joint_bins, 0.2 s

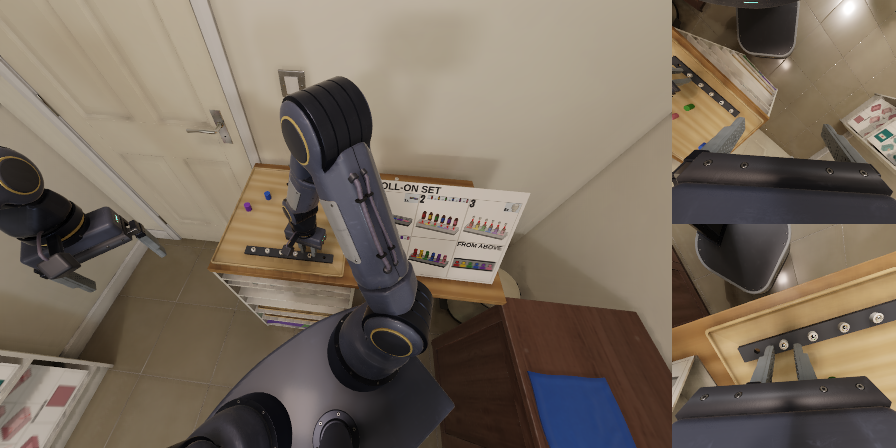R joints -28 42 -33 120 2 24 55, 387 -186 52, 0 0 -100, 82 58 0, 27. L joints -16 13 4 95 -20 80 25, 413 167 324, 0 0 -100, 0 100 0, 110. Torso joints 586. Base. Head -35 55. Camera 32 -41 739, 47 -33 -82, -58 -82 0

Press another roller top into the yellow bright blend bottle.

133 134 131 127 130 122 126 62 128 128 128 128 128 128 128 255 128 128 128 128 128 128
